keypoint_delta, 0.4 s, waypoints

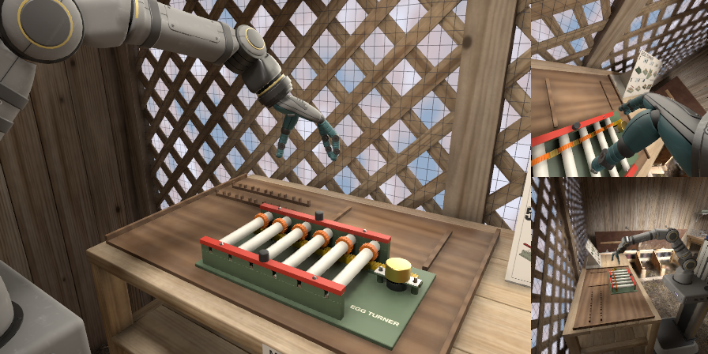R 68 213 721, 0 100 4, 99 0 -12, 81, tips 13 -10 103, 17 86 105, 3 90 106. Base. Camera 1300, -1 34 94, 100 4 0

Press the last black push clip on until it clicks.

done
